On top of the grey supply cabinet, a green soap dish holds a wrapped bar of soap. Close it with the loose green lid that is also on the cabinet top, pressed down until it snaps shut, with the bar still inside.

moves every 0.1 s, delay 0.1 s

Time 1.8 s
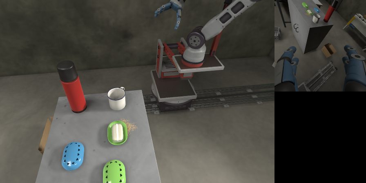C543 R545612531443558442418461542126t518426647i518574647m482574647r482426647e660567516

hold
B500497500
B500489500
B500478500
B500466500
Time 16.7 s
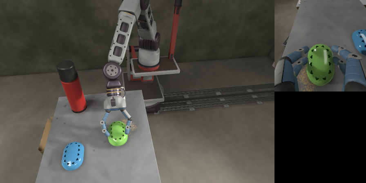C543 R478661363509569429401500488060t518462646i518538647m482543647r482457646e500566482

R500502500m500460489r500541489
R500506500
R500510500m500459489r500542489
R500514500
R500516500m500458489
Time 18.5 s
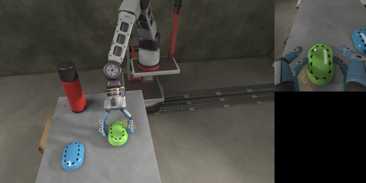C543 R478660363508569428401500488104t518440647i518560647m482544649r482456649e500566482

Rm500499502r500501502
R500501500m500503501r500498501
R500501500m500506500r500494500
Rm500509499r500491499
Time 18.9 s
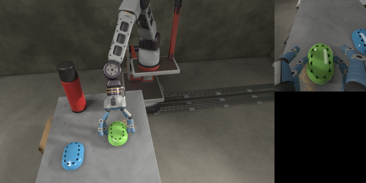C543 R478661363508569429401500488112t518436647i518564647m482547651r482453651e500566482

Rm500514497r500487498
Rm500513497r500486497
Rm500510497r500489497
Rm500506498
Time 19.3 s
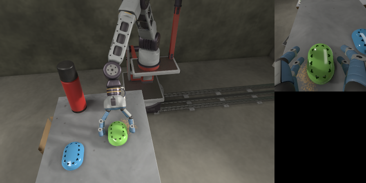C543 R478661363508569429401500488112t518436647i518564647m482560648r482440648e500566482

hold
hold
R500494500
R500487500
R499474503
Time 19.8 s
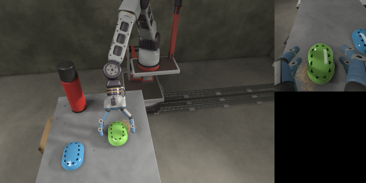C543 R478660363508569429401500488112t518436647i518564647m482564647r482436647e500565482

R499465507
R498456517502500500500
R497455524503500500500
R497460527503500500500
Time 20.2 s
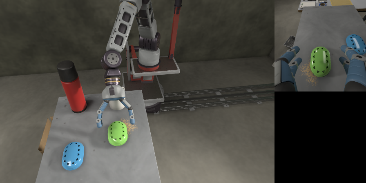C543 R478646367509570429401500488112t518436647i518564647m482564647r482436647e502560490

R497471524503500500500
R498481518
R499488511502500501500
R500495505
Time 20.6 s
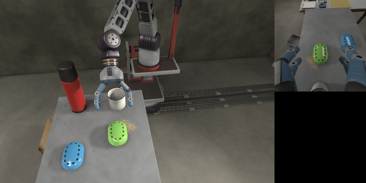C543 R476633377508572432401500488112t518436647i518564647m482564646r482436647e505555501

R500498501
hold
hold
hold
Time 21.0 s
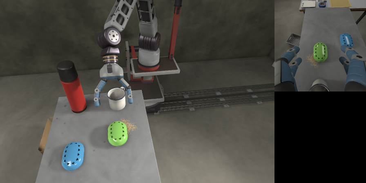C543 R476632378508573433401500488112t518436647i518564647m482564646r482436647e505554502

hold
hold
hold
hold
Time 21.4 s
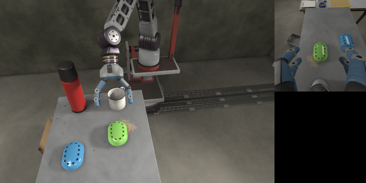C543 R476632378508573433401500488112t518436647i518564647m482564646r482436647e505554502

hold
hold
hold
hold
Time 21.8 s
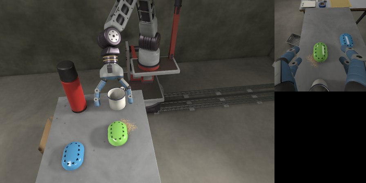C543 R476632378508573433401500488112t518436647i518564647m482564646r482436647e505554502

done
